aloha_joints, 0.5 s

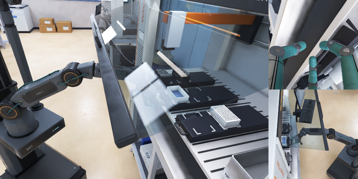R joints -35 54 41 -8 58 -29, 701 474 -29, 40 41 -82, 58 58 57, 35, tips 0 -26 147, 22 11 146, -22 11 147. Torso joints 389. Camera 952 -298 562, -40 75 -53, 86 50 6
[-0.603, 0.949, 0.724, -0.133, 1.018, -0.513, 0.24, 0.000, -0.026, 0.147, 0.022, 0.011, 0.146, -0.022, 0.011, 0.147, 0.389]

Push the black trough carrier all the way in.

[-0.605, 0.975, 0.673, -0.151, 1.047, -0.510, 0.29, 0.000, -0.026, 0.146, 0.024, 0.021, 0.148, -0.023, 0.017, 0.147, 0.389]
